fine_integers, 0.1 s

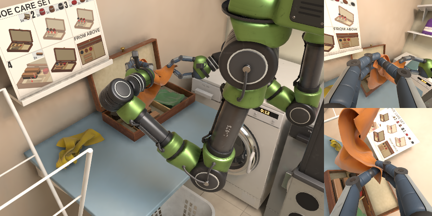R 506 -31 1230, 83 55 -4, 28 -37 89, 0, tips 0 -3 145, 12 2 147, -12 5 146. L 504 148 1315, 73 -67 -13, -67 -74 4, 0, tips 0 5 146, 12 -3 146, -12 -6 148. Base. Camera -179 808 1815, 53 -61 -59, -75 -66 -1
50641,-3059,123049,13638,15162,19039,0,0,-299,14481,1151,228,14735,-1152,501,14629,50415,14845,131465,19155,-7011,16543,0,0,549,14596,1152,-304,14632,-1151,-569,14810,0,0,0

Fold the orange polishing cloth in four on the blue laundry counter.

51186,-4866,124701,13389,15209,16759,0,0,2625,12417,1151,-2359,13138,-1151,-1826,13324,50584,14224,129832,19029,-6951,16977,0,0,-2214,12883,1152,1688,13486,-1151,1905,13434,-1,1,2
